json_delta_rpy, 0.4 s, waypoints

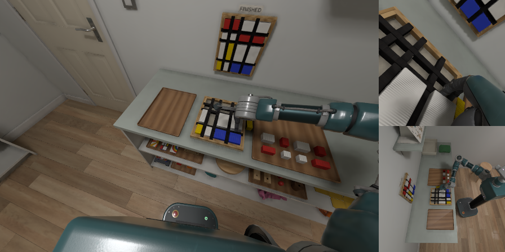R 535 -184 53, -3 -15 -99, 98 -19 0, 84, tips 15 -3 124, 24 96 126, 6 96 125, -10 42 56, -22 42 51. Base. Camera 126 5 552, 58 7 -81, 12 -99 0

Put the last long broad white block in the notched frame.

{"arm": {"position": {"x": -1.0, "y": -3.0, "z": -9.2}, "rotation": {"roll": 7.1, "pitch": -1.5, "yaw": -0.1}, "grip": 0.72, "thumb": {"thumb_x": 0.8, "thumb_y": 18.9, "thumb_z": 1.0}, "index": {"index_x": -0.5, "index_y": -9.5, "index_z": 1.0}, "middle": {"middle_x": -0.2, "middle_y": -9.7, "middle_z": 0.0}, "ring": {"ring_x": -0.2, "ring_y": 0.2, "ring_z": -0.1}, "little": {"little_x": 0.4, "little_y": 0.0, "little_z": -0.2}}, "base": {"forward": 0.0, "left": 0.1, "turn_left": 0.0}}
